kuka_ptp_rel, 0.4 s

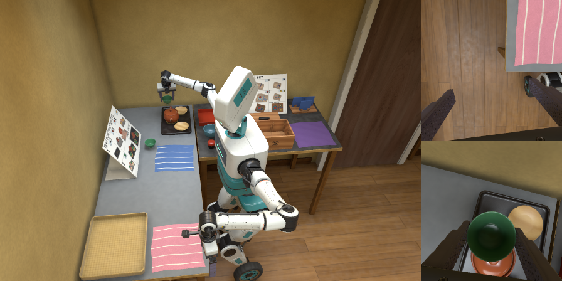R joints 105 90 -93 62 -115 90 62, 315 -809 966, -1 -37 -93, -100 4 -1, 74. L joints 16 107 -6 102 108 -96 10, 341 506 1022, 0 0 -100, 0 -100 0, 128. Torso joints 325. Base. Camera 502 1143 2227, -20 -73 -65, -97 25 0

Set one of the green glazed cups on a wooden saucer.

R: PTP_REL {A1 -1.25, A2 5.37, A3 -5.54, A4 -2.68, A5 0.75, A6 -3.30, A7 11.02}
R: GRIP(62.3)
L: PTP_REL {A1 0.11, A2 -0.09, A3 -0.11, A4 0.03, A5 -0.08, A6 -0.01, A7 0.01}
